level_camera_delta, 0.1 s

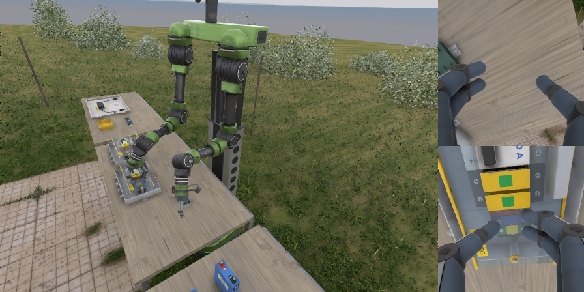R -438 840 934, 0 100 0, 84 0 55, 25, tips 0 -22 145, 12 20 146, -12 20 146. L -137 791 687, 1 100 1, -1 1 -100, 61, tips 0 40 146, 12 -38 147, -12 -39 147. Base. Camera 1800, 2 54 84, 100 -4 0

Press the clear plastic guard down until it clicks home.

R502514504501500499499t500500500i500500500m500500501 L499500499500500500501i500500500m500500500
